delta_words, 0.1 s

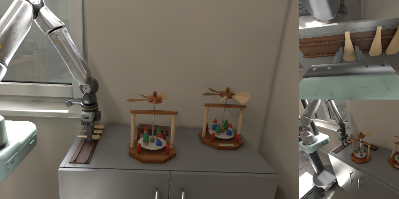R -234 460 943, 0 100 0, -1 0 100, 34. Camera 492, 1 29 96, 100 -5 0

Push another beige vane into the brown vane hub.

R right 16 up 24 near 22 tipaway 2 cw 4 close 10
